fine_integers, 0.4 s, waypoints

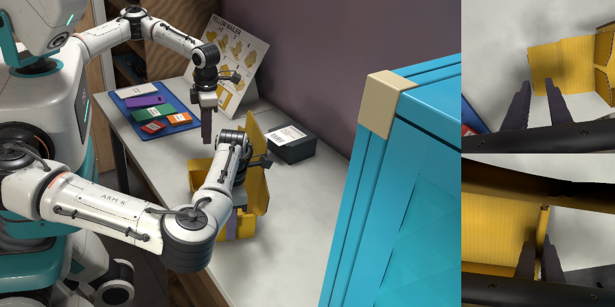R 449 -109 26, 0 -1 -100, 0 -100 1, 9. L 441 234 94, -1 2 -100, 0 -100 -2, 26. Base. Camera 285 -853 780, 17 81 -56, 98 -19 2
44892,-10892,2625,31332,68,36,866,44104,23360,9433,-31257,-33,97,2571,0,0,0

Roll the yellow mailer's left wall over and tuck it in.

44805,-10814,2026,31346,38,35,0,44688,26302,4433,-31248,-30,62,0,-1,17,7
